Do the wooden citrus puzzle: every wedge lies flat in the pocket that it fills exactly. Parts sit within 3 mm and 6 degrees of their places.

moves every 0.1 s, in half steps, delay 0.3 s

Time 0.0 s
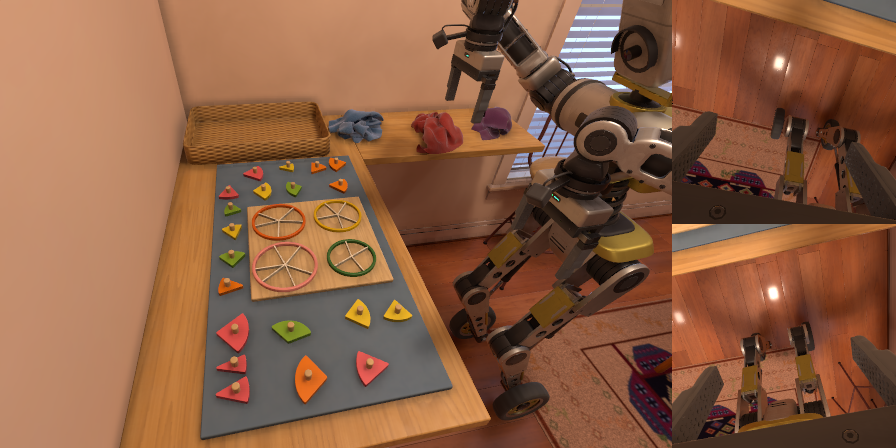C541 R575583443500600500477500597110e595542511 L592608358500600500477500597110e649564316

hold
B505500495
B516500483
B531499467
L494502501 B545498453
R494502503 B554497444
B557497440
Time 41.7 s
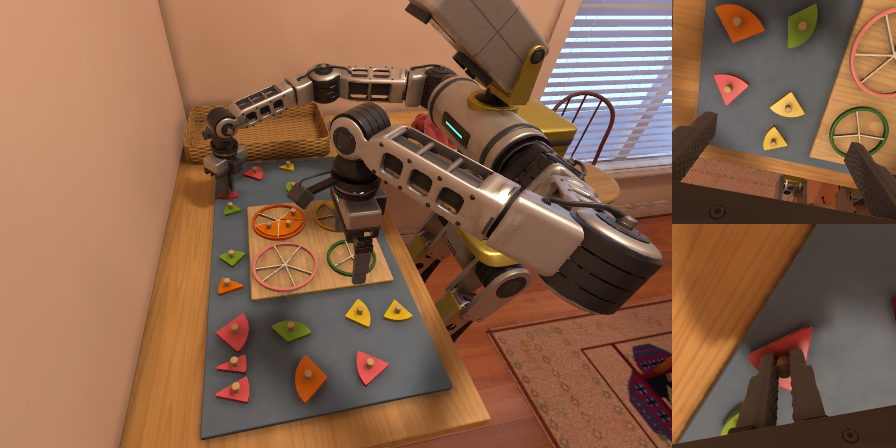C541 R429658462490599506552500585012e497589493 L510608354500600500479500598110e567564311

R521460474500542500500
R532474463500560500500
R539488455500574500500
R542494451500582498500
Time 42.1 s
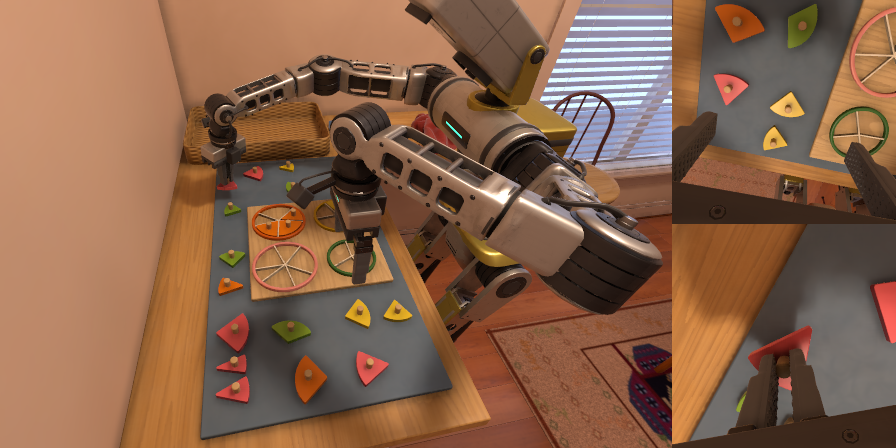C541 R431648460490599507560500580012e497583494 L510608354500600500479500598110e567565311

R545498448500584498500
R545500448500586500500
R545502448500586500500
R545500446500586500500
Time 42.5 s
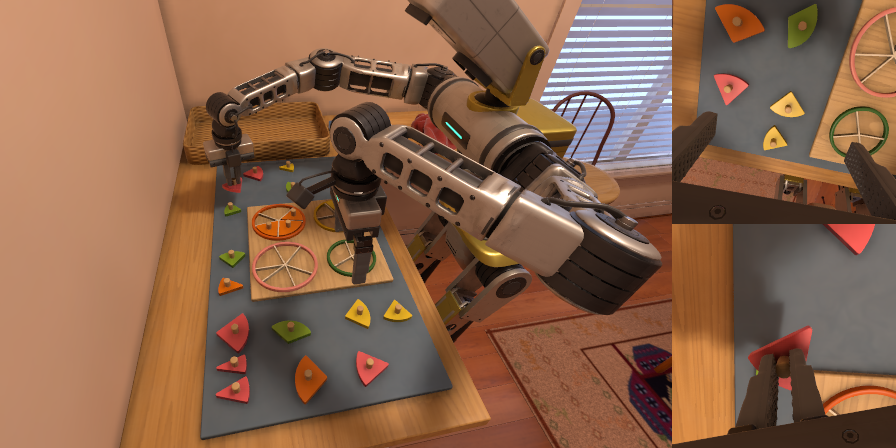C541 R439644451495599512592500540012e497580490 L510608354500600500479500598110e567565311

R545500446500586500500
R543500445500586500500
R543500445500586500500e502492478
R543502445500586500500e503490482
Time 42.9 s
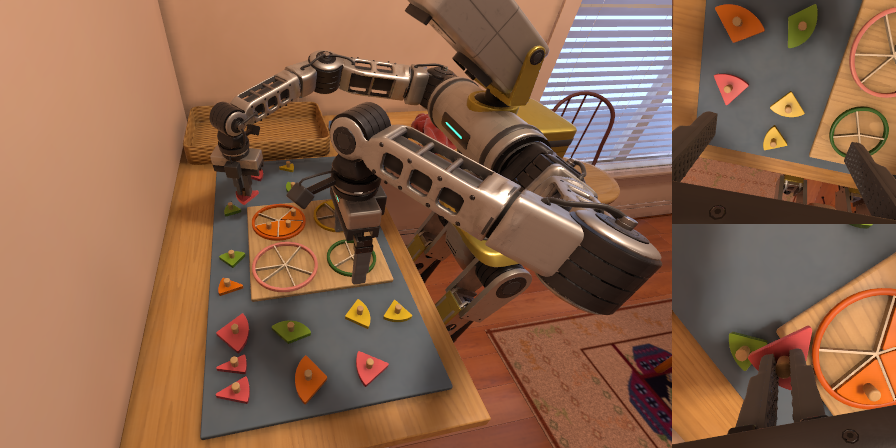C541 R448644440503599512597500477012e497579484 L510608354500600500479500598110e567565311

R543500445500586500500
R543500445500586500500
R543500445500586500500
R541500445500586500500
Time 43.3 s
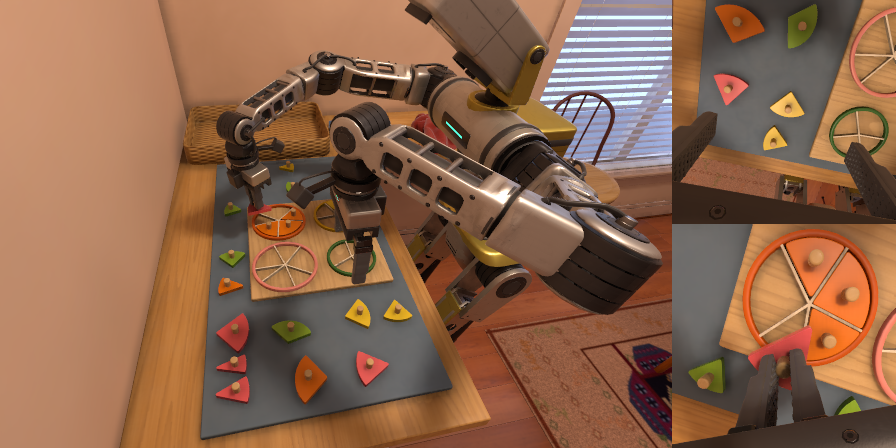C541 R458644428510599508564500423012e497578479 L510608354500600500479500598110e567564311

R541498445500586500500
R539500444500586500500
R539504448500580500500
R533506456500570500500
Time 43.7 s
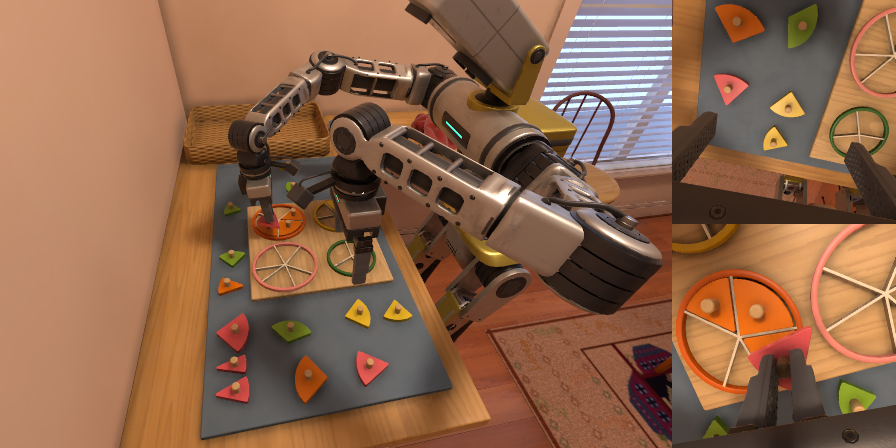C541 R467644416512599501505500400012e497577476 L510608354500600500479500598110e567564311

R523510468500550500500
R514518480500532500500
R508532491500516500500
R502538498500506500500
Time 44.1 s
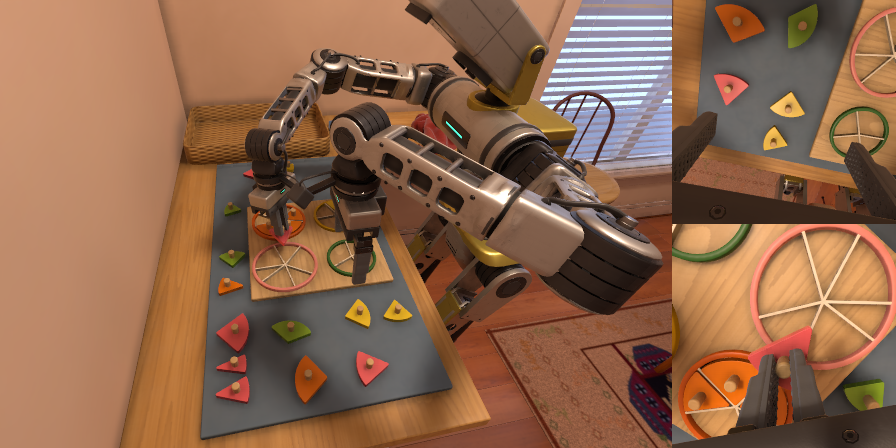C541 R476645405510599494449500414012e498575473 L510608354500600500479500598110e567564311

R500526500
hold
hold
hold
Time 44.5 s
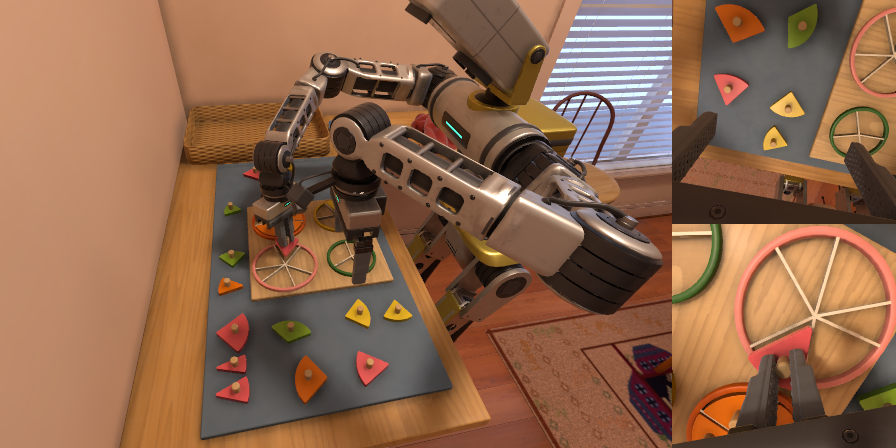C541 R478651402509599492436500423012e498577471 L510608354500600500479500598110e567564311

R498504500
R498508500
R500514500
R500516500
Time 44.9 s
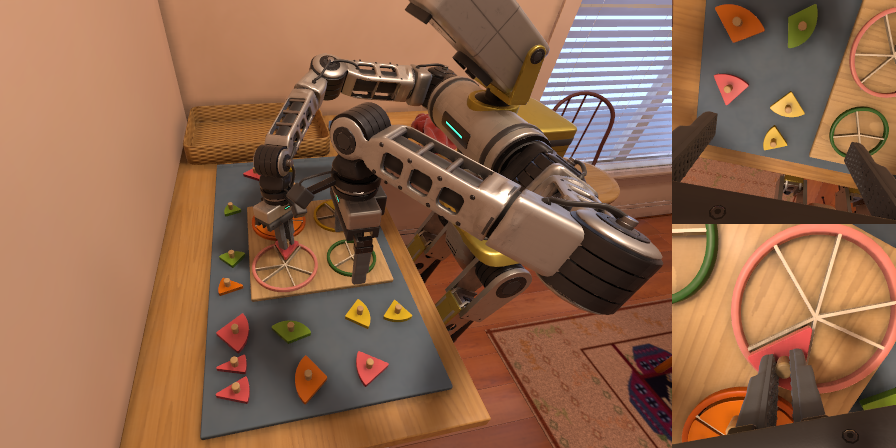C541 R478652402509599492436500423012e498578471 L510608354500600500479500598110e567564311

R500512500
hold
hold
R500502500500500500510
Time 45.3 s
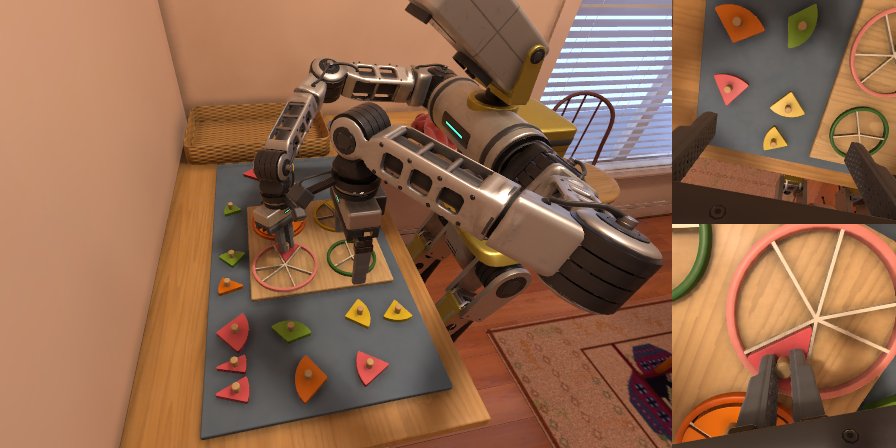C541 R477655402509599492436500423012e498579470 L510608354500600500479500598110e567564311

hold
hold
hold
R500496500
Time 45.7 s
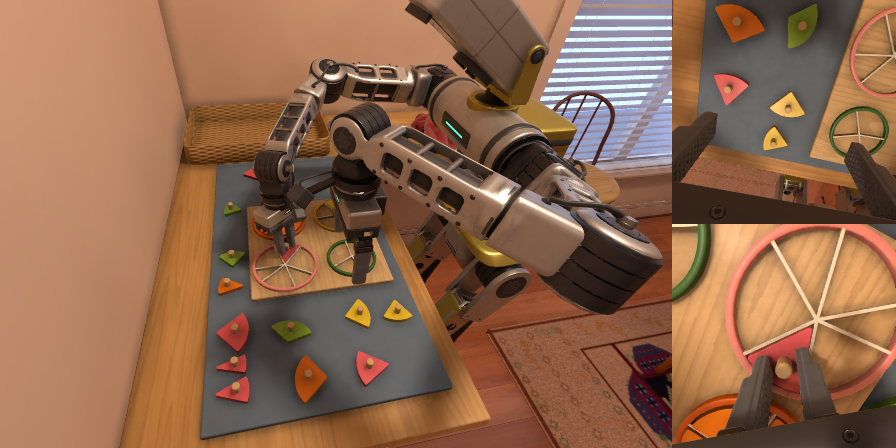C541 R477655402509599492436500423022e498580470 L510608354500600500479500598110e567564311

R500476500
R499456504
R495458515
R488472530502500500509e501476527
R479486555e498482542
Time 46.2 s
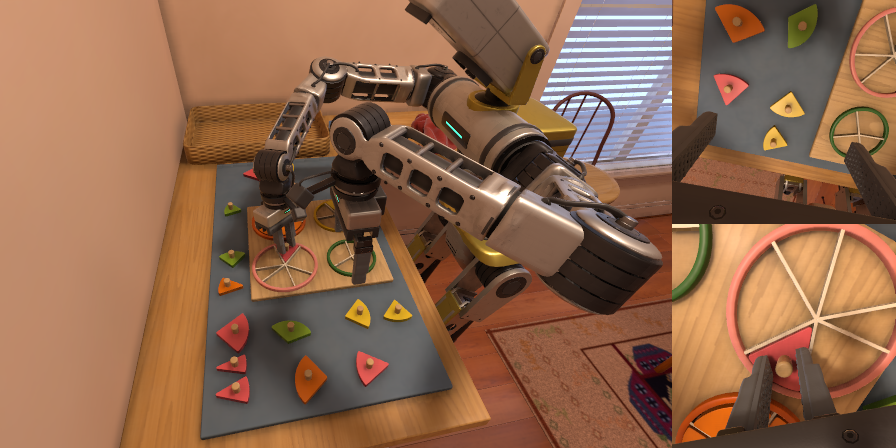C541 R477653402509599492436500423022e498579470 L510608354500600500479500598110e567564311

R471492578502500502500e496484560
R462496599502500502500
R459498608504500503500
R458500610504500503500
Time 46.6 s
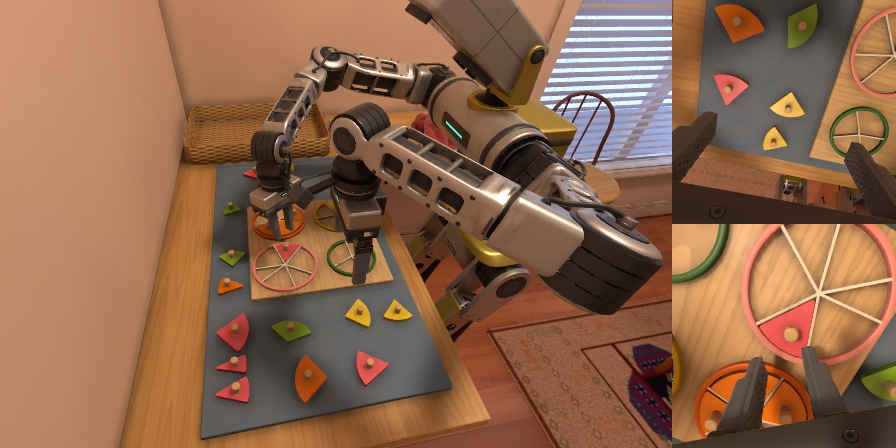C541 R475647409509599493436500423031e498574476 L510608353500600500479500598110e567564311

R458500610503500505500
R458500610503500505500
R458500610504500503500
R458500610504500503500
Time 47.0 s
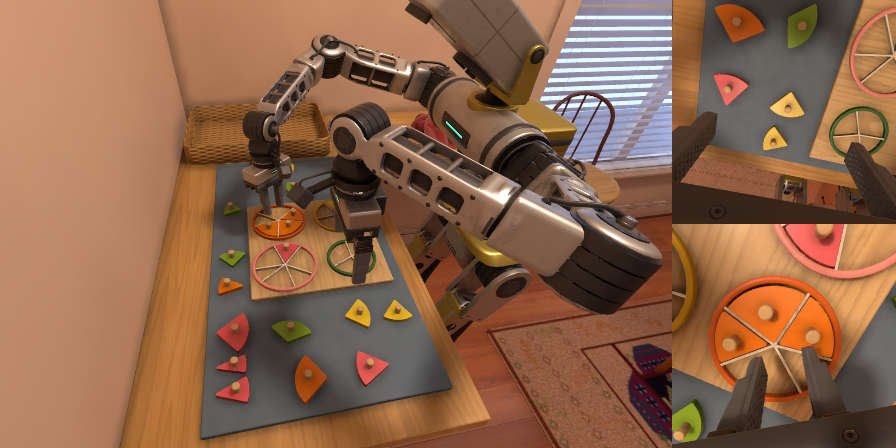C541 R466646431507600495436500423031e498572494 L510608354500600500479500598110e567564311

R458500610504500503500
R458500610503500505500
R459502608503500505500e518502542
R462508601504500503500
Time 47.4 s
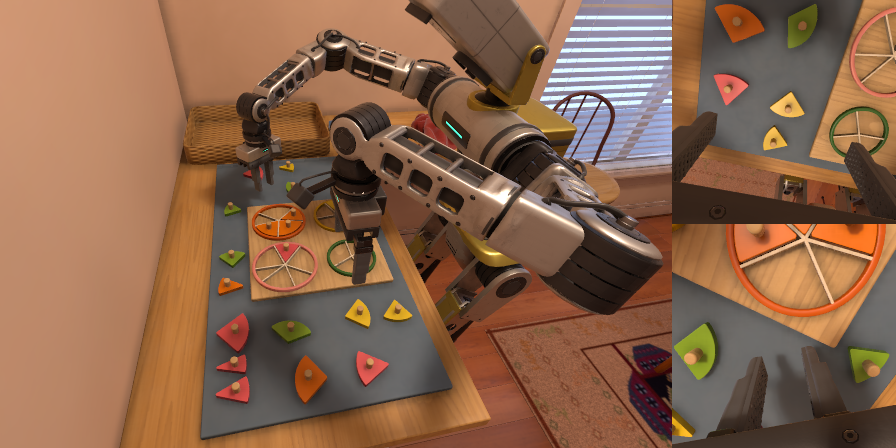C541 R457646455504600497436500423031e502573509 L510608354500600500479500598110e567564311

R467514587504500503500
R475524564504498503500
R484530542
R492522519
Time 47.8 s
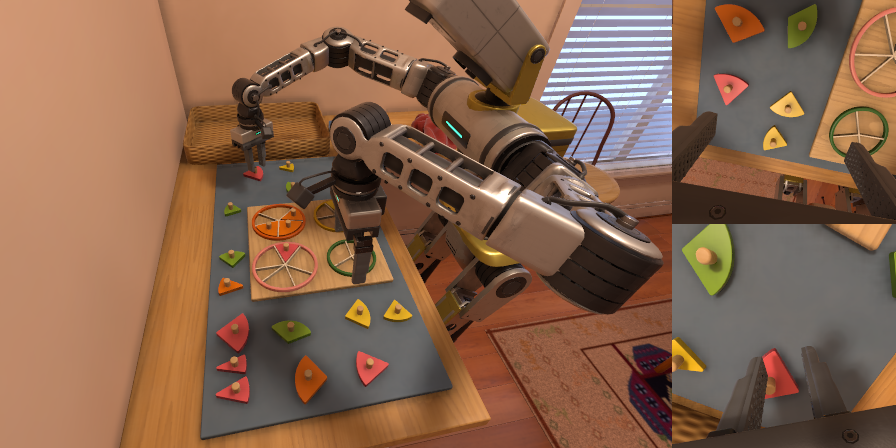C541 R448647478501600499436500423031e505574518 L510608354500600500479500598110e567564311

R499508506
hold
hold
R500520500
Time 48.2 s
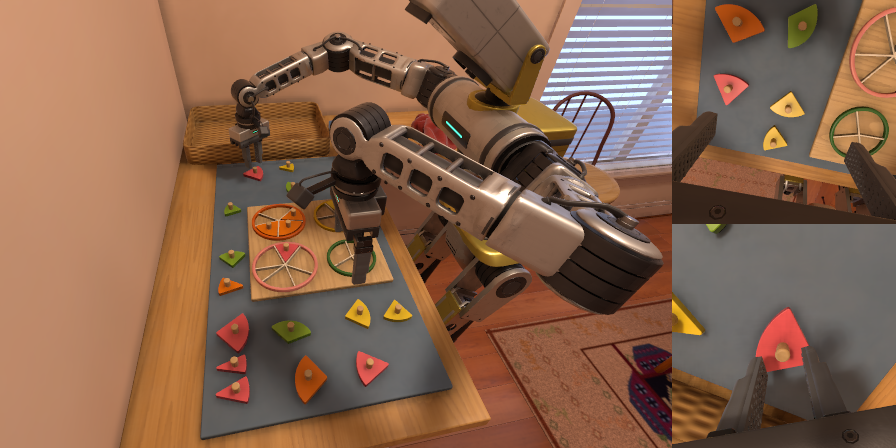C541 R444652488500600500437500422031e506577520 L510608354500600500479500598110e567564311

R500538500500502500500
R500534500
R500518500
hold
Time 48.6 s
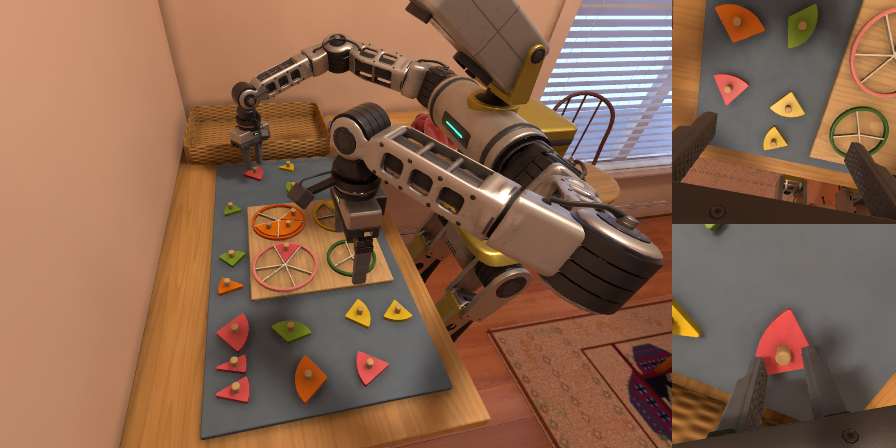C541 R444655489500600500437500422031e506578520 L510608354500600500479500598110e567564311

hold
R500500500500500500469
hold
hold
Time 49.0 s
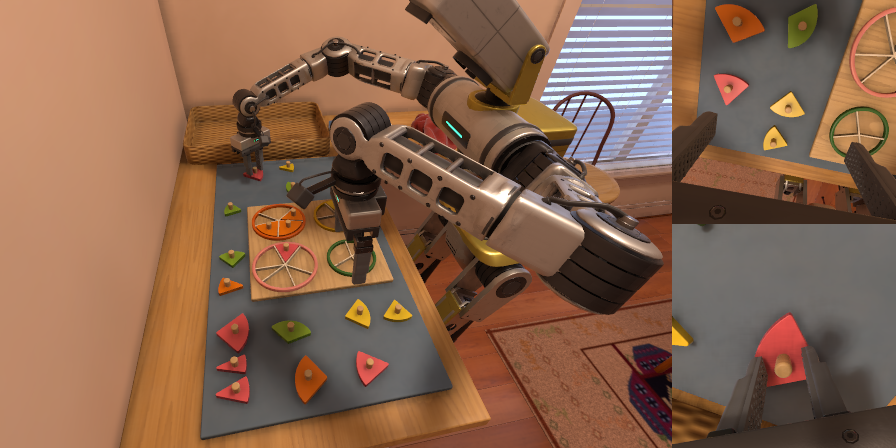C541 R444658489500600500436500423031e505580520 L510608354500600500479500598110e567564311

hold
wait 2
R500478500
R501458496500498500500
R503446484500488500500
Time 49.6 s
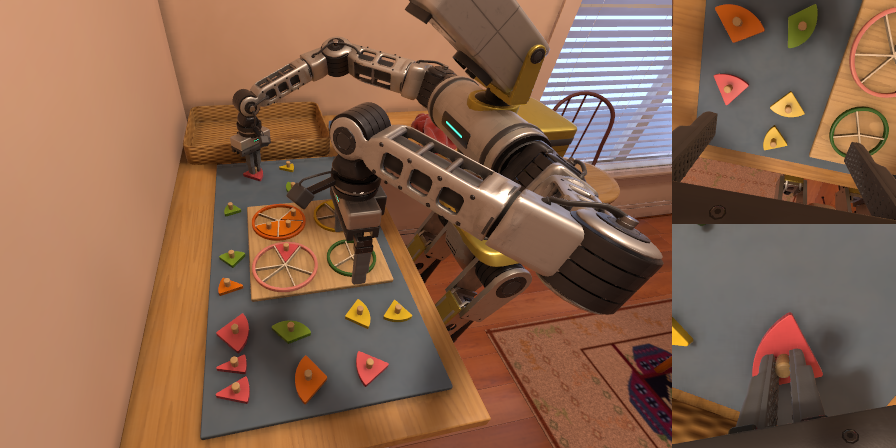C541 R444658489500600500436500423012e505580520 L510608354500600500479500598110e567564311

R508446467500474500500
R514458440500454500500
R521476414500434500500
R527488395500420500500e481484453
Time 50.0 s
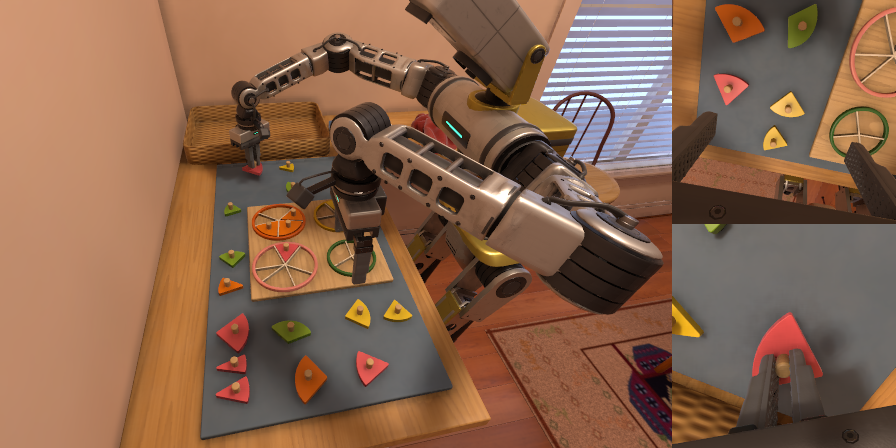C541 R445651487500600500439500421011e506577520 L510608354500600500479500598110e567564311

R528494385500412500500e478490445
R529498381500410500500e476498436
R527500381500408500500
R530500379498408500500
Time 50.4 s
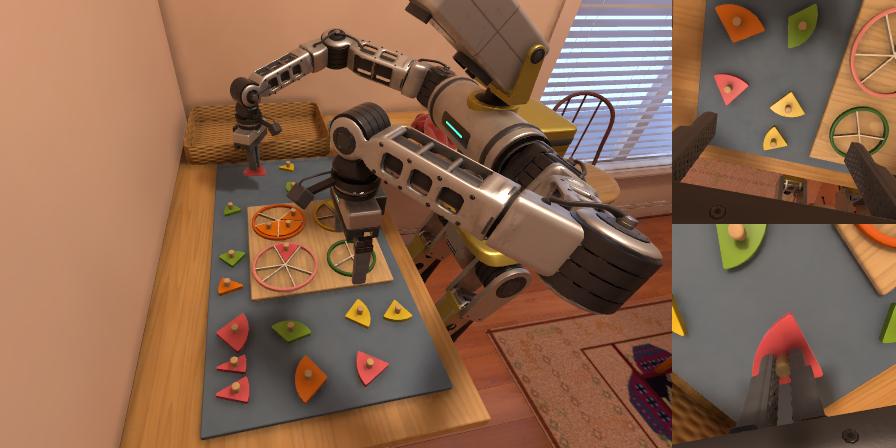C541 R449645470500600500481500402011e504573514 L510608354500600500479500598110e567564311

R530500379498408500500
R527500381500410500500
R529502381500408500500
R529500381500408500500
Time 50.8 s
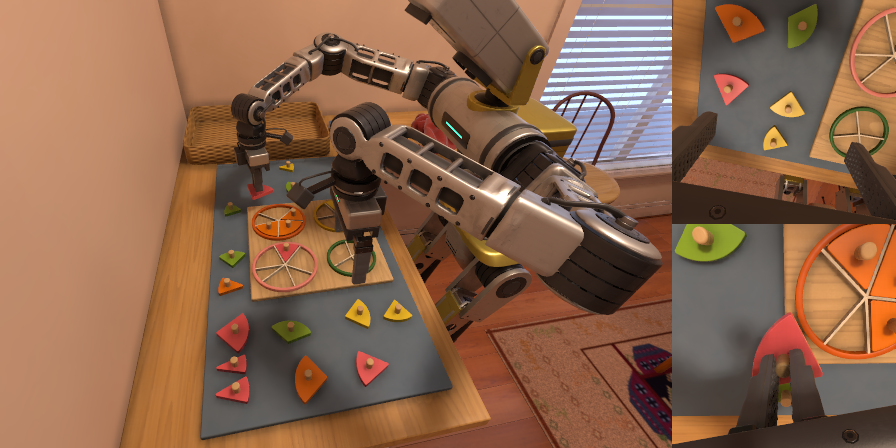C541 R455644444500600500548500412011e499574499 L510608354500600500479500598110e567564311

R529500383498410500500
R525504391498416500500
R523508405500426500500
R517512432500444502500
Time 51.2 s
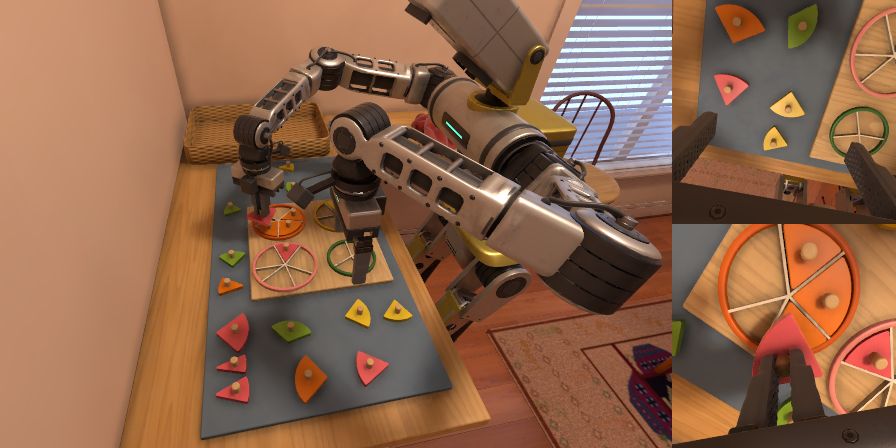C541 R462644418500600501593500463011e497577479 L510608354500600500479500598110e567564311

R511516455498464502500
R504528480498484500500
R501538494500496500500
R498528500
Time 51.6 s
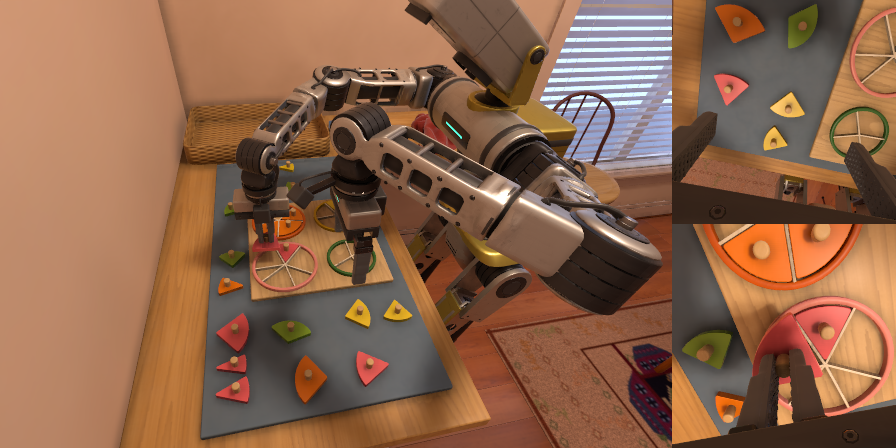C541 R467646398500600501599500517011e500581461 L510608353500600500479500598110e567564311

hold
hold
hold
R502502502
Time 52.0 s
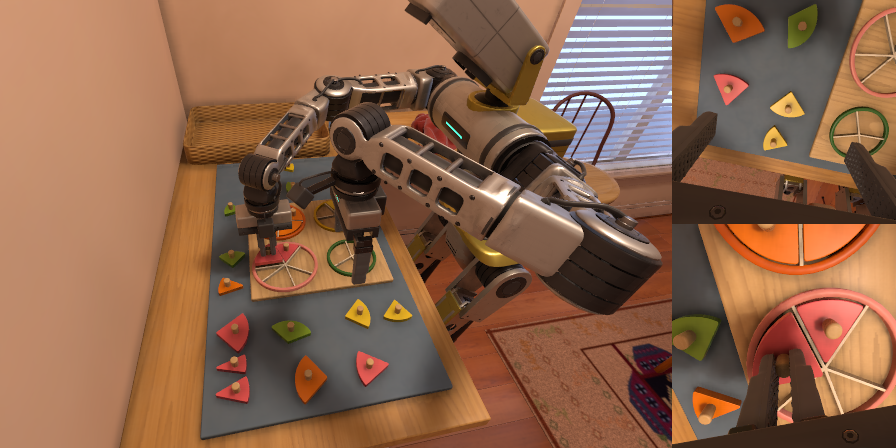C541 R467652395500600500597500524011e501585458 L510608354500600500479500598110e567565311

R502508502
R500514500
R500518500
R500512500
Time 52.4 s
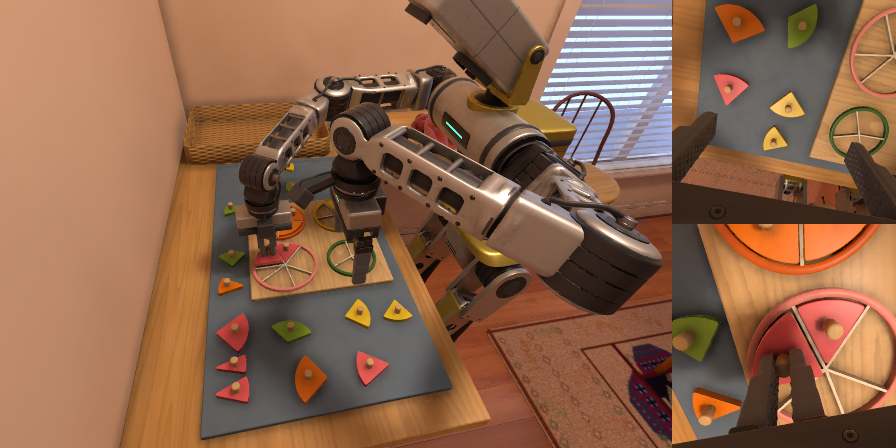C541 R468653395500600500597500524011e501585458 L510608354500600500479500598110e567565311

hold
hold
hold
R500500500500500500511
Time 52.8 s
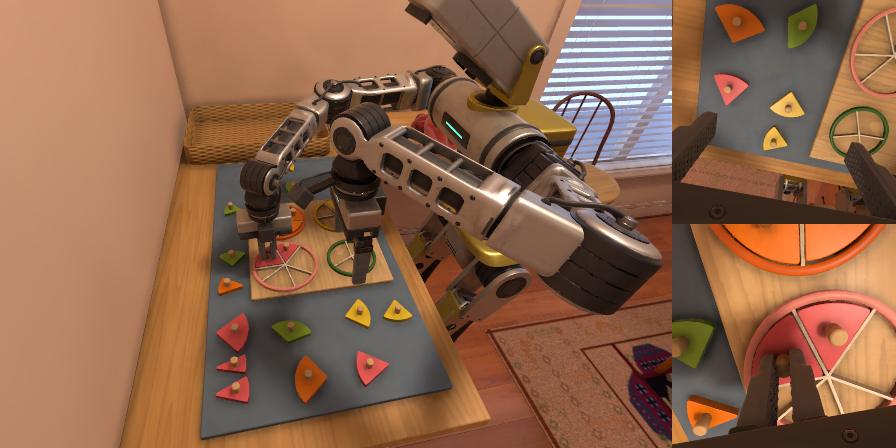C541 R468655395500600500597500524011e501587458 L510608354500600500479500598110e567565311

hold
hold
hold
R500488500
R500466500
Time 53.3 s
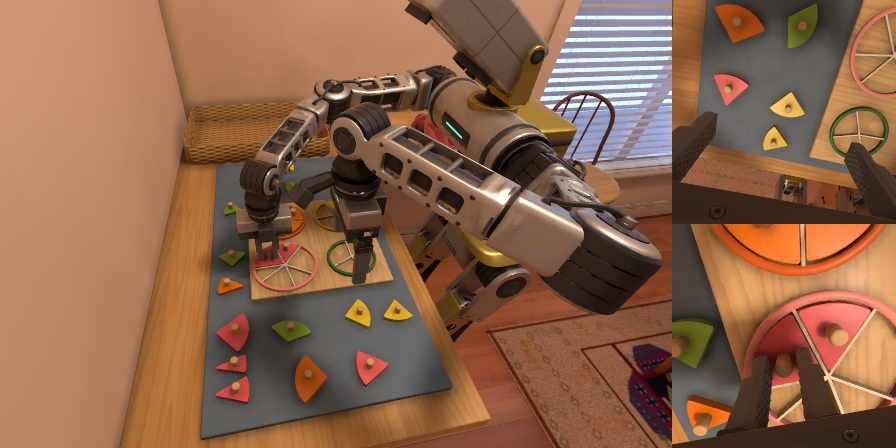C541 R468655395500600500597500524022e501587458 L510608354500600500479500598110e567565311

R497456506
R491466517
R477480534500500500509
R465490552
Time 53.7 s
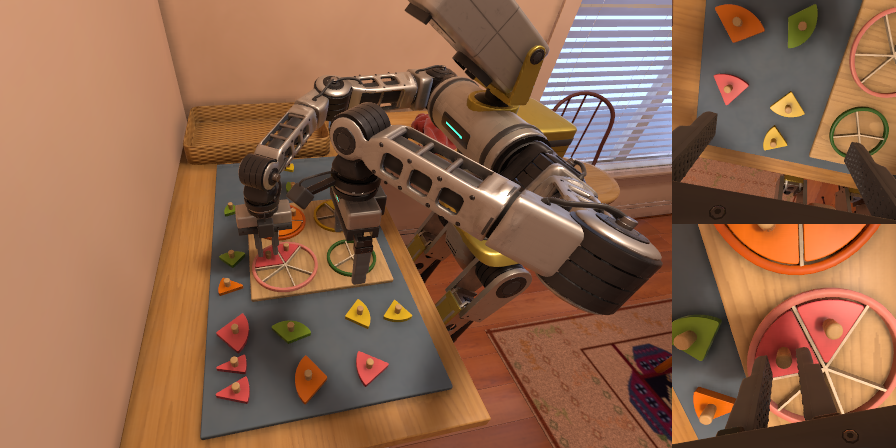C541 R467651395500600500597500524022e501585458 L510608354500600500479500598110e567565311

R454494568
R448498580
R443500585
R443500585
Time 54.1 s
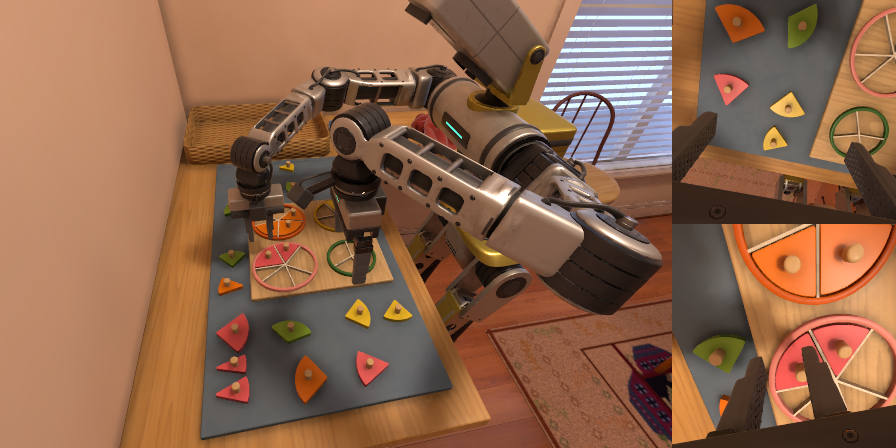C541 R460647406500600500597500524031e499582467 L510608354500600500479500598110e567565311

R445500585
R445500585
R446504581
R451510574500502500500
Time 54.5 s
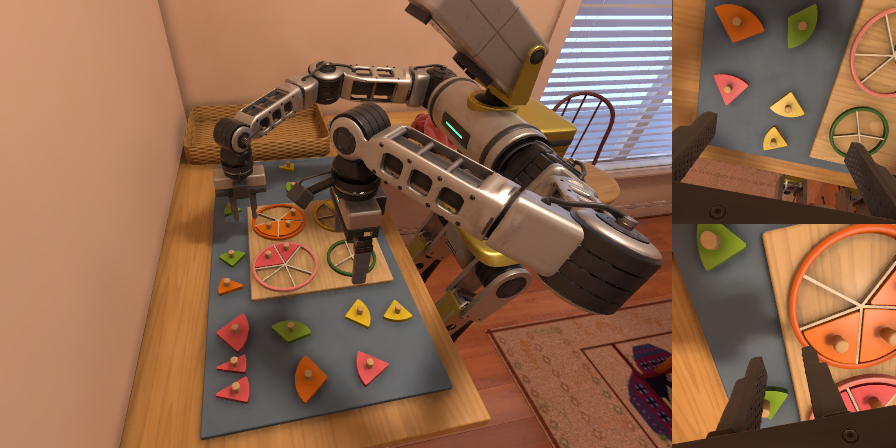C541 R449646422500600500597500524031e497582475 L510608354500600500479500598110e567565311

R462518560
R474528540
R484526521
R492514509
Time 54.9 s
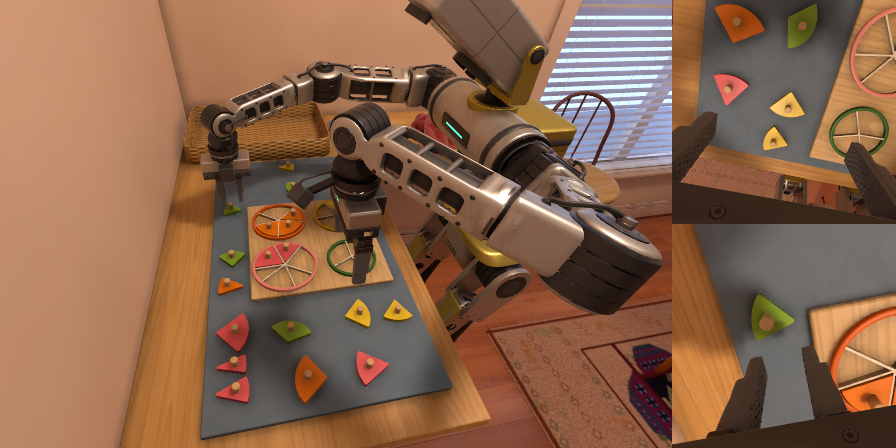C541 R438648439500600500597500523031e496584481 L510608354500600500479500598110e567565311

R498502502
hold
hold
R500520500502500500500
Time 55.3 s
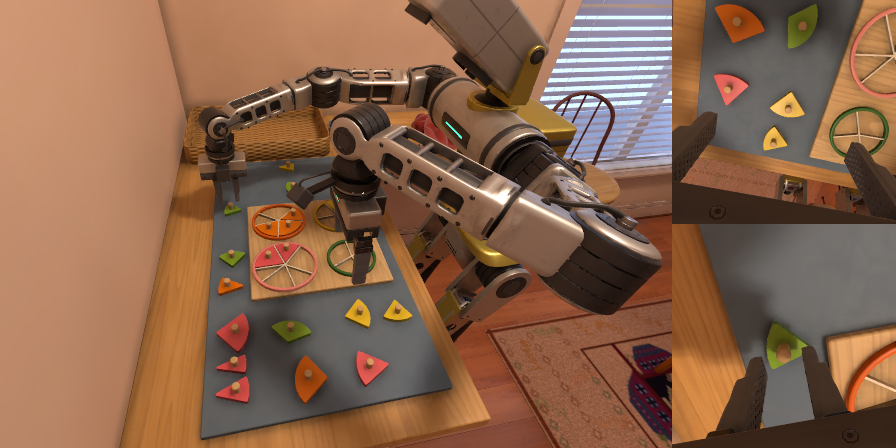C541 R435652443500600500597500523031e496588481 L510608354500600500479500598110e567565311

R498538500
R500534498
R500516498
R500506500
hold
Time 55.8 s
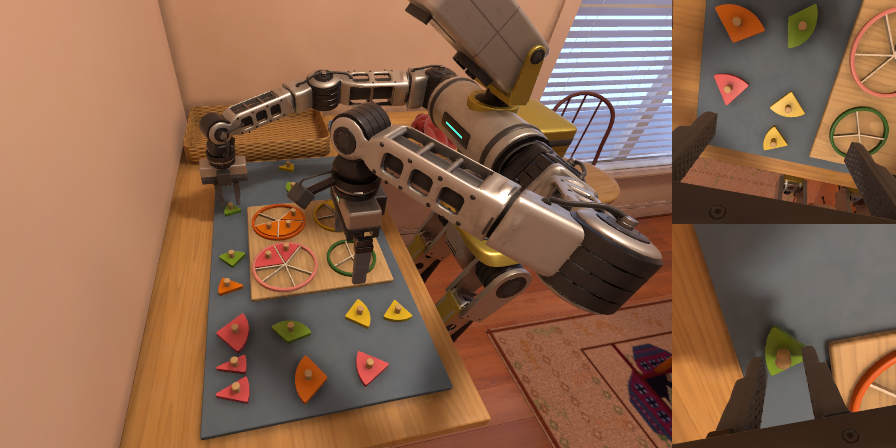C541 R435656443500600501597500523031e496590480 L510608354500600500479500598110e567565311

hold
R500500500500500500469
hold
hold
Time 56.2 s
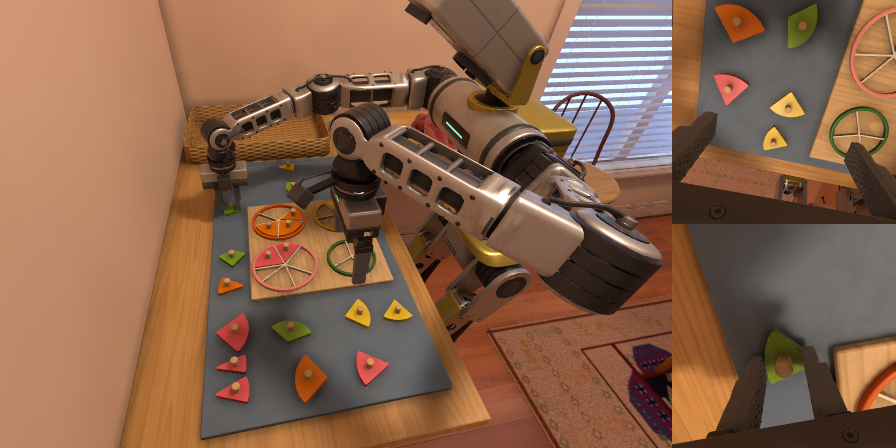C541 R435658443500600501597500523031e496591479 L510608354500600500479500598110e567564311

hold
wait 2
R500478500
R502456498500502500500
R513446494500508500500e498458520 Le500500500
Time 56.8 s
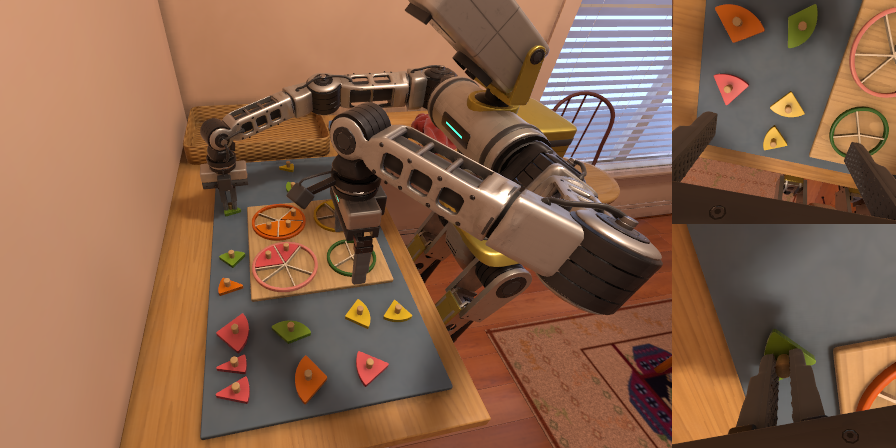C541 R435658443500600501597500523012e496591479 L510608354500600500479500598110e567565311

R529448487500518500500
R554460476500534500500
R578476466498548498500
R594488459498558498500
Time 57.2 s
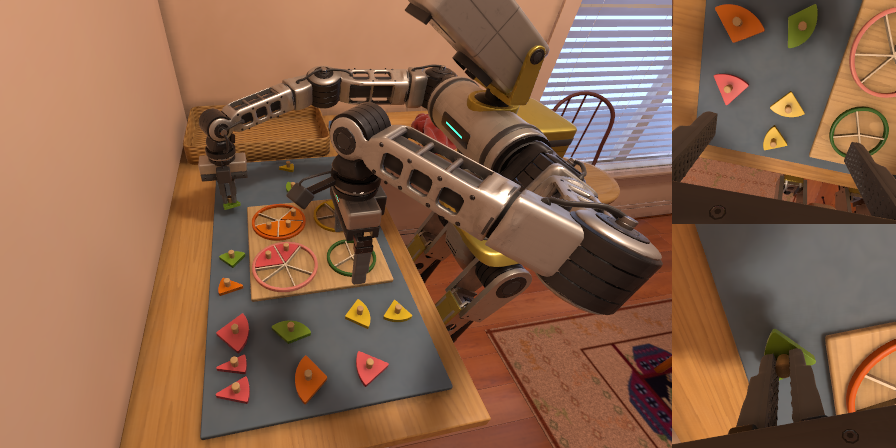C541 R436651442500600501598500521011e496586482 L510608354500600500479500598110e567565311

R603494455500566500500
R607498454500568500500
R607500454500568498500
R607500454500568498500
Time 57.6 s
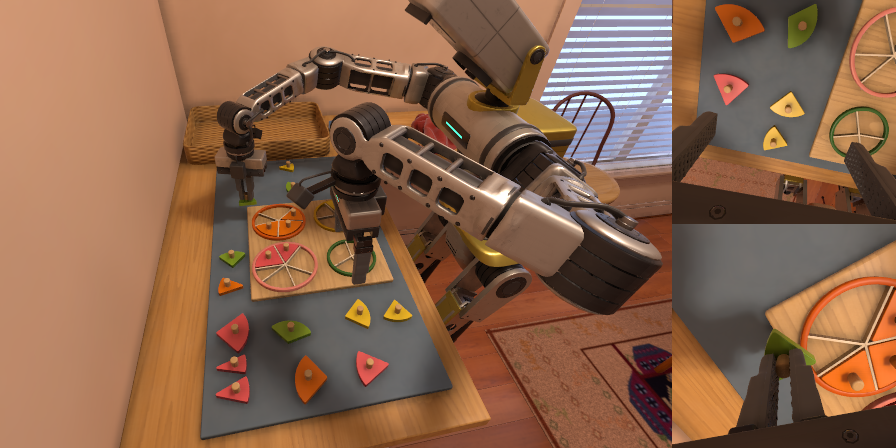C541 R452645436500600500599500488011e497578491 L510608354500600500479500598110e567565311

R607500452500568500500
R607500452500568500500e504472470
R607500454500568498500e505470464
R607500454500568498500
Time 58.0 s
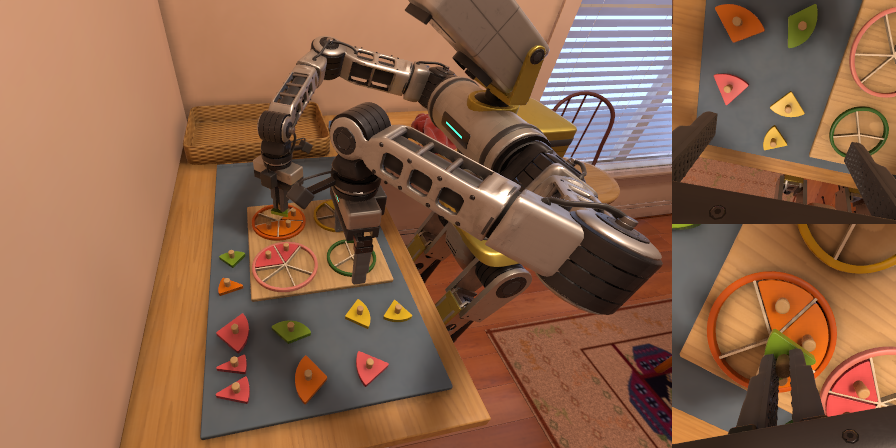C541 R478644425500600501577501436011e498571491 L510608354500600500479500598110e567565311

R605502453500568500500
R598504458498564500500
R586506464498556500500
R562510473500542498500
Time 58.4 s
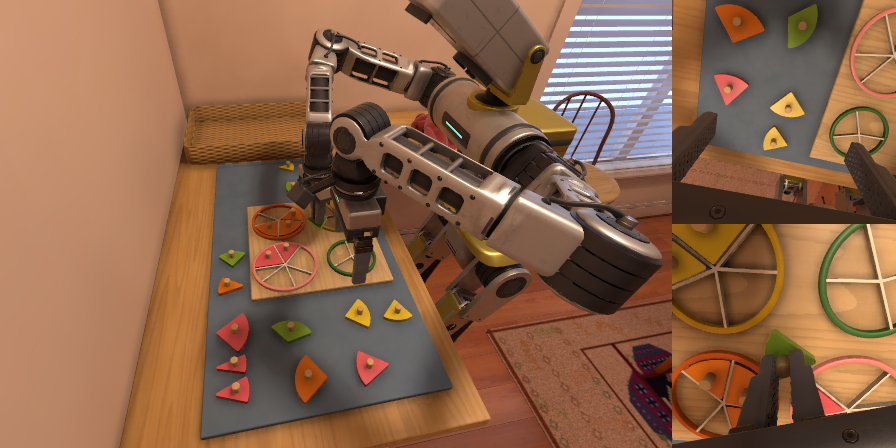C541 R498644416500600501542501409011e499567484 L510608354500600500479500598110e567564311

R538516481500526498500
R518530491500514500500
R506538499500504500500
R500526500
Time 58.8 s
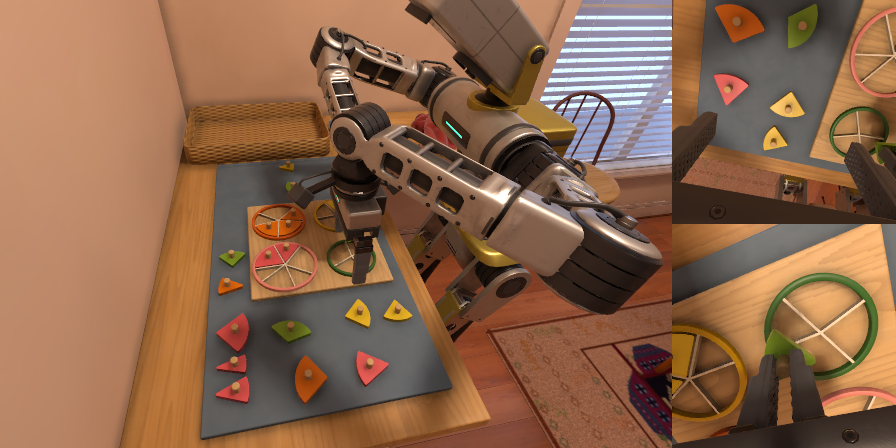C541 R516646408500600501503501400011e501564473 L510608354500600500479500598110e567564311

hold
hold
R500500500
hold
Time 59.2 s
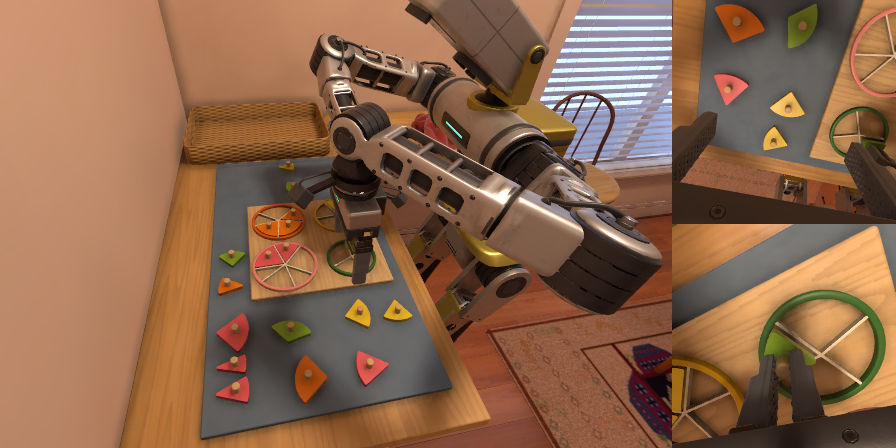C541 R519652407501600501498501400011e501567469 L510608354500600500479500598110e567564311

R498504500
R498510500
R500516500
R500518500
hold
